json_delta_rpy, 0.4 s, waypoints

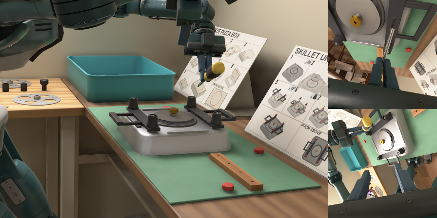R 439 -96 1132, 0 69 -72, 0 -72 -69, 51. L 539 143 983, 3 -57 -82, 99 12 -4, 5. Base. Camera 318 -1206 1241, 8 96 -25, 100 -7 6

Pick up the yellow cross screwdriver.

{"right": {"position": {"x": 0.1, "y": 0.4, "z": -1.6}, "rotation": {"roll": 0.0, "pitch": -0.1, "yaw": 0.0}}, "left": {"position": {"x": -68.4, "y": -83.0, "z": 22.4}, "rotation": {"roll": -15.7, "pitch": -3.6, "yaw": -4.8}, "grip": 0.00}}
